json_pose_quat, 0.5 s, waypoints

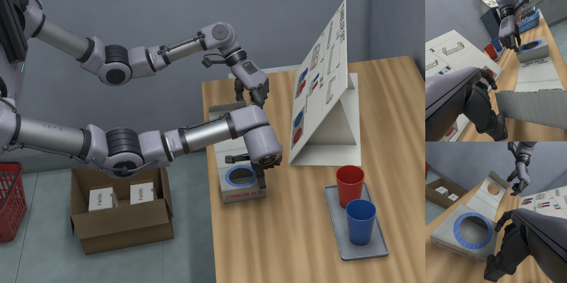R 619 -59 52, 0 -1 -100, 12 99 -1, 33, tips 15 13 111, 24 79 112, 5 44 74, -11 40 66, -27 37 59. L 627 209 60, 1 -20 -98, -59 79 -17, 34, tips 14 -12 111, 24 -80 112, 5 -43 74, -11 -40 66, -27 -38 59. Base. Camera 537 -1281 1253, -2 75 -66, 99 -8 -12
{"right": {"position": [0.619, -0.059, 0.052], "rotation": [0.003, 0.061, 0.998, -0.006], "gripper": 0.033, "thumb": [0.015, 0.013, 0.111], "index": [0.024, 0.079, 0.112], "middle": [0.005, 0.044, 0.074], "ring": [-0.011, 0.040, 0.066], "little": [-0.027, 0.037, 0.059]}, "left": {"position": [0.627, 0.209, 0.060], "rotation": [0.027, 0.308, -0.946, 0.100], "gripper": 0.034, "thumb": [0.014, -0.012, 0.111], "index": [0.024, -0.080, 0.112], "middle": [0.005, -0.043, 0.074], "ring": [-0.011, -0.040, 0.066], "little": [-0.027, -0.038, 0.059]}, "base": [0.000, 0.000, 0.000]}

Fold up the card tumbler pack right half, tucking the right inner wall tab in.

{"right": {"position": [0.616, -0.060, 0.043], "rotation": [0.003, 0.063, 0.998, -0.014], "gripper": 0.037, "index": [0.025, 0.088, 0.116], "ring": [-0.011, 0.040, 0.065], "little": [-0.027, 0.038, 0.059]}, "left": {"position": [0.627, 0.167, 0.095], "rotation": [0.055, 0.307, -0.931, 0.188], "gripper": 0.030, "thumb": [0.019, -0.016, 0.110], "index": [0.024, -0.080, 0.113]}}
